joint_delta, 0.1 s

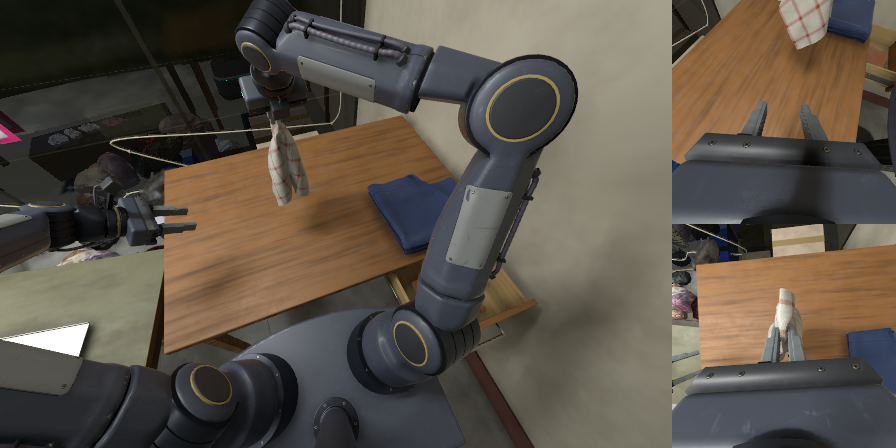R joints -8 29 39 77 -54 72 47, 551 -41 1170, 51 4 -86, 7 -100 -1, 11. L joints 29 22 6 102 37 57 -116, 476 235 993, 28 -73 -63, -93 -36 1, 47. Torso joints 504. Base. Head -17 57. Camera 39 -20 1504, 51 -16 -84, -30 -96 0

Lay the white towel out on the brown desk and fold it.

R492501494477480492490496 L498500515522537468491503 B500500500
